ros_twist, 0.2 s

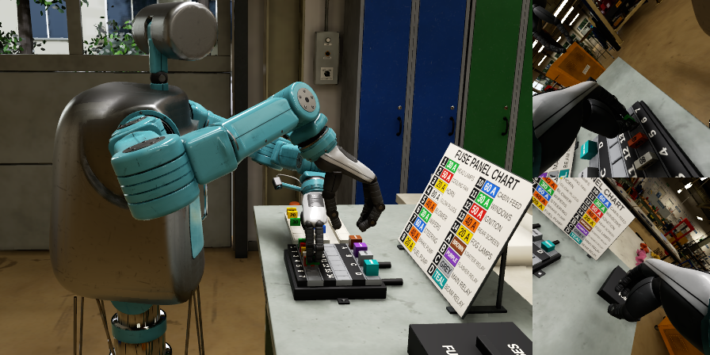R 417 -327 245, 0 0 -100, 100 1 0, 27, tips 15 26 124, 21 68 126, 4 68 125. L 392 -59 81, 0 -9 -100, -1 100 -9, 4, tips 15 -38 124, 21 -57 125, 4 -57 125. Base. Camera 219 -1284 559, 6 97 -24, 100 -6 1

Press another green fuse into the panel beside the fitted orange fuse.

right_twist: {linear: {x: 0.000, y: 0.000, z: 0.000}, angular: {x: 0.00, y: 0.00, z: 0.00}}
right_gripper: {position: 0.027}
right_thumb: {thumb_x: 0.000, thumb_y: 0.000, thumb_z: 0.000}
right_index: {index_x: 0.000, index_y: 0.000, index_z: 0.000}
right_middle: {middle_x: 0.000, middle_y: 0.000, middle_z: 0.000}
left_twist: {linear: {x: 0.000, y: 0.000, z: 0.000}, angular: {x: 0.00, y: 0.00, z: 0.00}}
left_gripper: {position: 0.000}
left_thumb: {thumb_x: 0.000, thumb_y: 0.000, thumb_z: 0.000}
left_index: {index_x: 0.000, index_y: 0.000, index_z: 0.000}
left_middle: {middle_x: 0.000, middle_y: 0.000, middle_z: 0.000}
cmd_vel: {linear: {x: 0.000, y: 0.000}, angular: {z: 0.00}}
